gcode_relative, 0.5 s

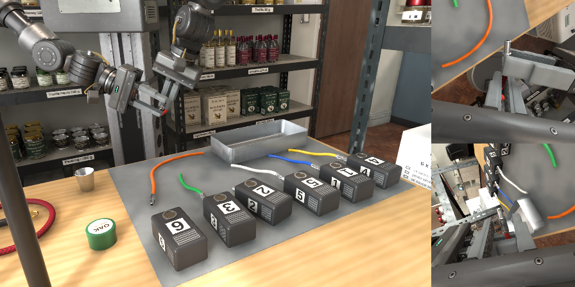R 444 318 170, 5 91 -41, -3 -41 -91, 30. L 411 323 167, -3 -41 -91, -5 -91 42, 7. Camera 1172 570 384, -91 -14 -39, -15 99 -2

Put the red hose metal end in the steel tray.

T1 G91 G1 X-2.5 Y-53.3 Z24.4
T2 G91 G1 X-10.2 Y20.8 Z-1.5 A2.1 B-0.8 C-4.6 S0.0
